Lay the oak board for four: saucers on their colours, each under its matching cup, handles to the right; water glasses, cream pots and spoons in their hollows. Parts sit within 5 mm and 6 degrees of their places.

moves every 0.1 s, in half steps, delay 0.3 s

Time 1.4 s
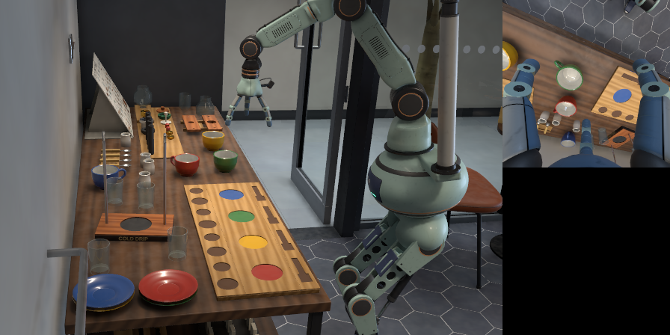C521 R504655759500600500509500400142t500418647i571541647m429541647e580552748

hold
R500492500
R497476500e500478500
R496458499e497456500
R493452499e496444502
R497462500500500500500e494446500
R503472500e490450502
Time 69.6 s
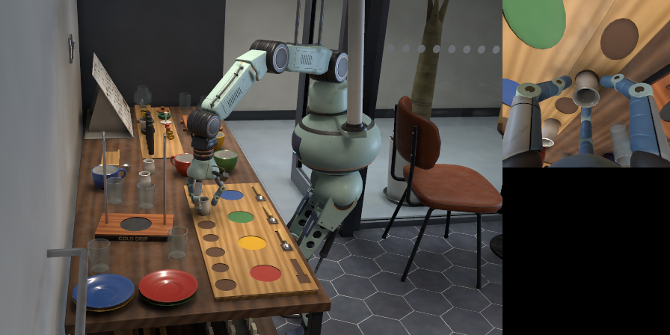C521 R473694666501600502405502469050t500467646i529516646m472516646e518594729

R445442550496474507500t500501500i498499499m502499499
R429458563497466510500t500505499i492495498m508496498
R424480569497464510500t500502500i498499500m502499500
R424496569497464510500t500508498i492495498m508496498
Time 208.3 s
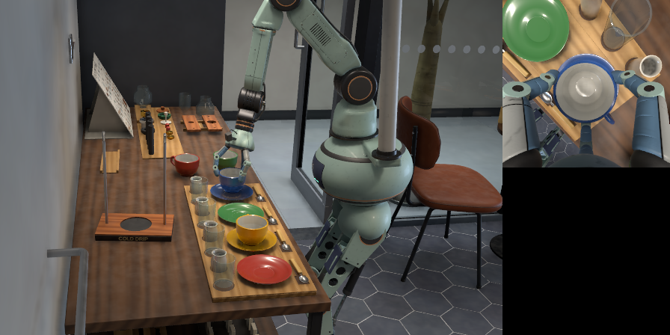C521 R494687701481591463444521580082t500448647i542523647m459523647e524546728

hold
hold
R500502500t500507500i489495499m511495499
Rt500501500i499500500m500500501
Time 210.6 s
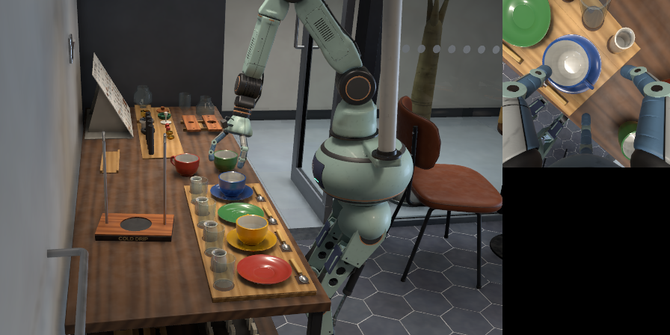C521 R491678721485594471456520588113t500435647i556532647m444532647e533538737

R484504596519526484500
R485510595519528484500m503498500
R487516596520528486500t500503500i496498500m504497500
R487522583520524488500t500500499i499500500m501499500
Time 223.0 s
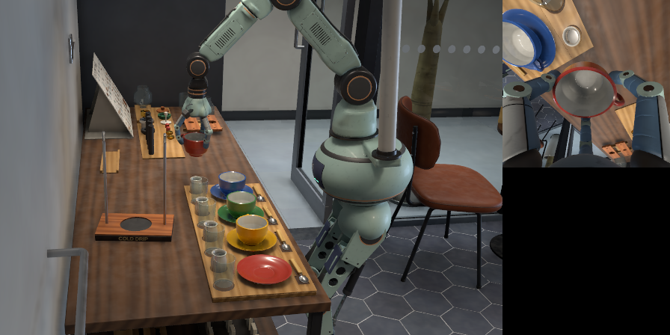C521 R464665719500600501433499574079t500450647i540522646m460522646e528543727

R540498403499514502500
R543498400498516499500
R543500400498516499500
R540500400498514499500
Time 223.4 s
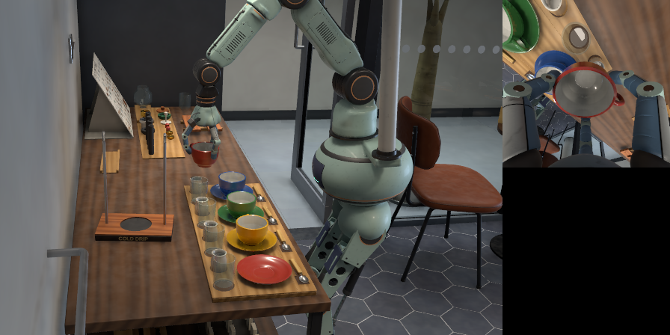C521 R473665697499600500441499581079t500450647i540522646m460522646e532542717

R541500401498514499500
R541500401500514500500
R541500401500514500500
R541500401498514499500
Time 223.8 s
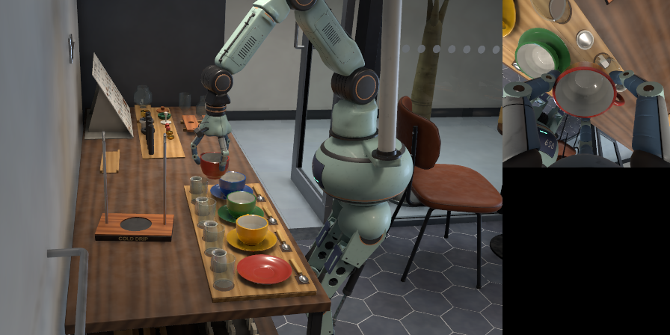C521 R482665675500600500451500587079t500450647i540522646m460522646e535543707

R541500401497514500500
R540500400497516500500m518492497
R541498401498516499500
R543498400500514500500
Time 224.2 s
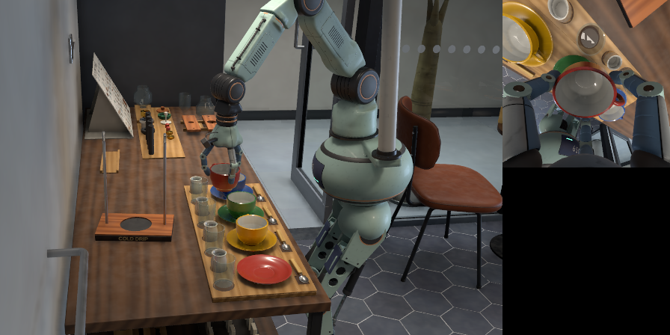C521 R492666652500600501461500592079t500450647i540522646m460522646e539546696

R541500401500514500500
R540500403498514499500
R540500400497514500500
R541500401499514502500
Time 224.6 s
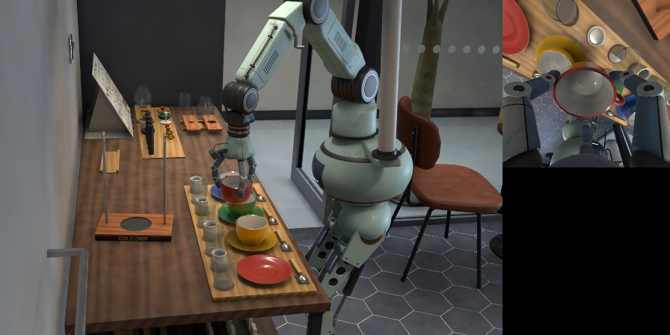C521 R501666630500600501472499596079t500450647i540522646m460522647e542551684

R541504401500514500500
R541512401498514499500
R539526404497514500500
R534546416497514500500
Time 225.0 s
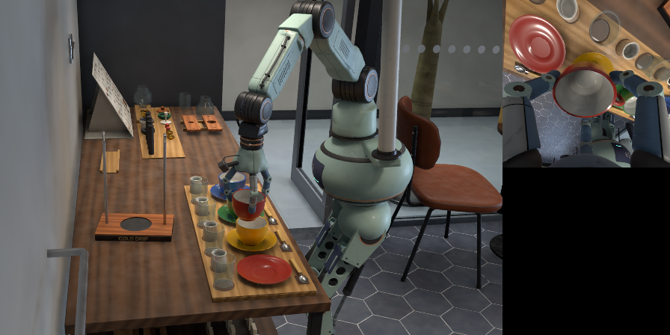C521 R510666608500600501483499599079t500450647i540522646m460522647e546561672

R528564432499512502500
R518570457500508500500
R510564479498504499500
R500538494497502500500
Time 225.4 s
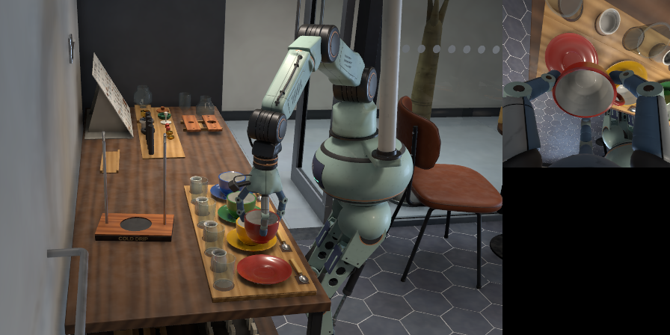C521 R518674589500600500494500600079t500450647i540522646m460522647e549577660

Ri482493497m518492496
R499498502
hold
R500500500
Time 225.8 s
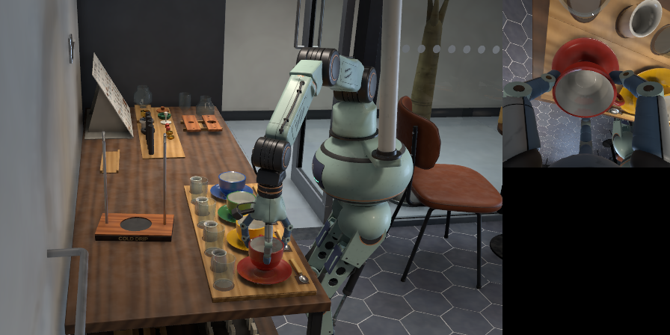C521 R520685584500600500497500600079t500450647i540522646m460522647e549585657

R500508500
R502516501500502497500
R502518501
R500516500
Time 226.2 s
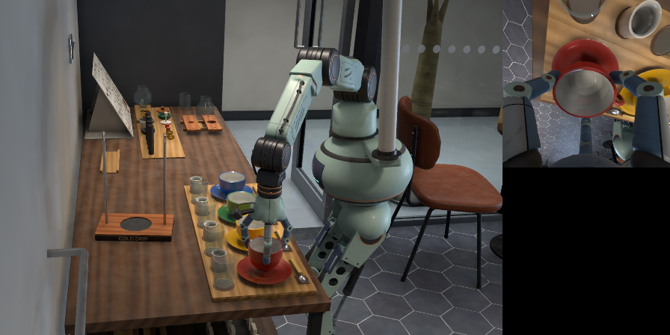C521 R520685584500600500497500600079t500450647i540522646m460522647e549585657

R500510500
R500504500
hold
hold
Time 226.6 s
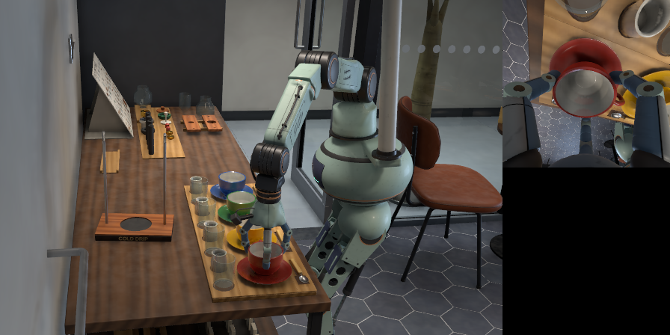C521 R520689584502600500498500600079t500450647i540522646m460522647e549587656

hold
R500500500t500508499i486494498m514494497
Rt500503500i495498500m505498500
Rt500499500i501501500m499500500
Rt500497500i503501500m497501500
Rt500495500i504502500m496502500
Rt500490500i509506500m491506500
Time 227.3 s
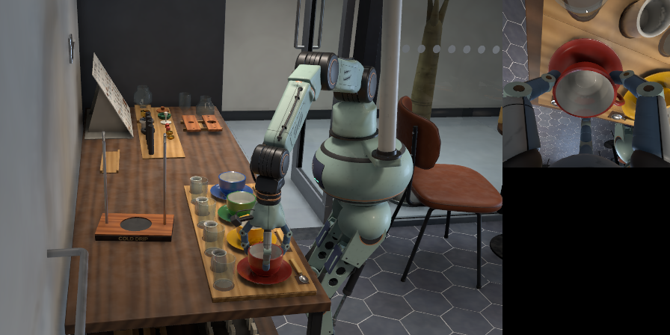C521 R520689584502600500497500600081t500449647i541523647m459523647e549587656

Rt500495500i507505500
Rm495504500
hold
hold
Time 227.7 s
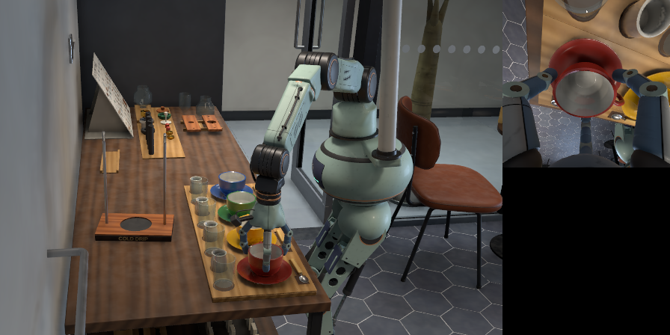C521 R520689584502600500497500600099t500441647i549528647m451528647e549587656

R500496500
R502470501
R502438504t500495500i505503500m496502500
R505412512t500482500i515509500m485508500
R509400518t500480501i520512500m480511500
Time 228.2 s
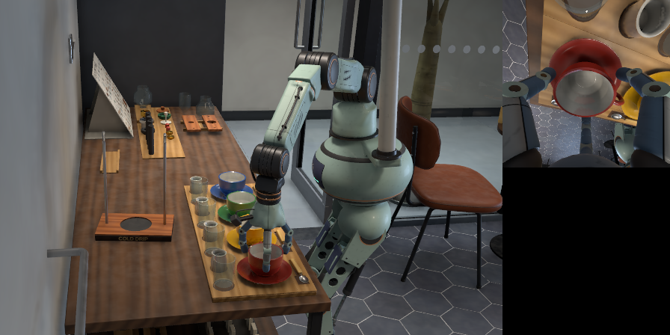C521 R520687584502600500497501600100t500442647i550529647m450529647e549585656

R514396527
R519400537t500493500
R519416540t500495499
R517438535t500497499
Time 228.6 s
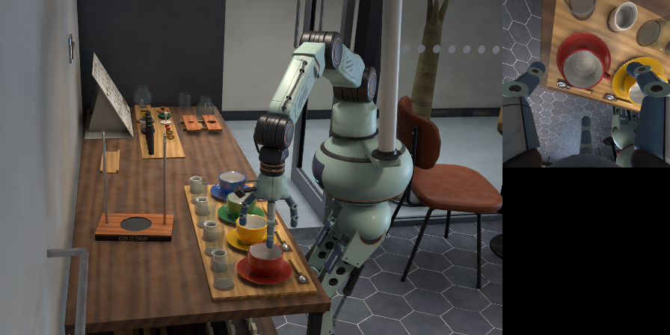C521 R522666588501600499498501600142t500422648i569540647m430540647e551569663

R512468520t500499499
Rt500501500
hold
hold
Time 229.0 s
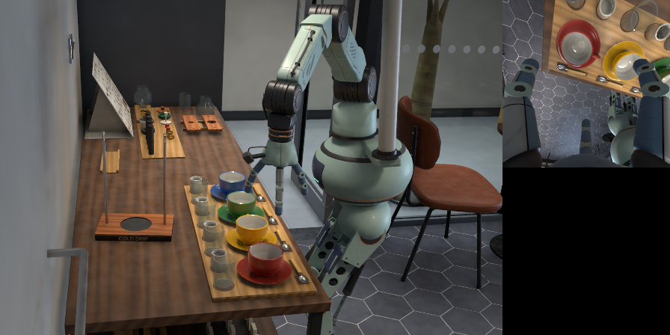C521 R526652595501600499498501600142t500417647i571541647m429541647e554556671

hold
hold
hold
hold
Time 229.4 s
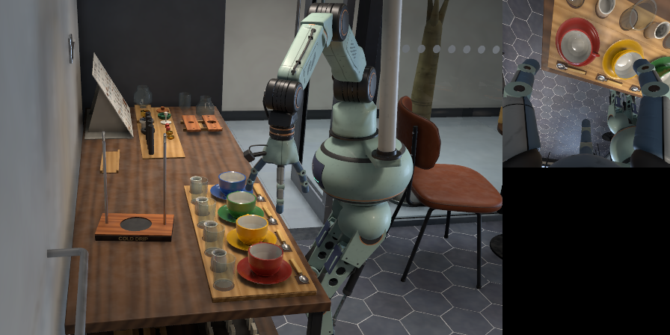C521 R526652595502600500497500600142t500418647i571541647m429541647e554557670

hold
hold
hold
hold
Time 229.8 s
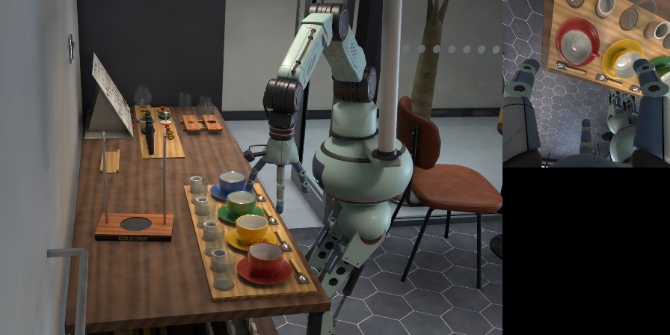C521 R526652595502600500497500600142t500418647i571541647m429541647e554557670

hold
hold
hold
hold
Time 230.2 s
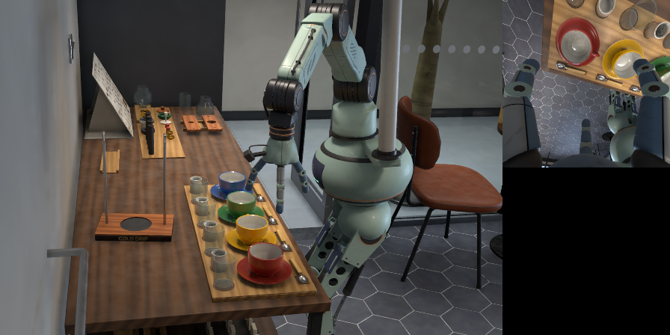C521 R526652595502600500497500600142t500418647i571541647m429541647e554557670

done
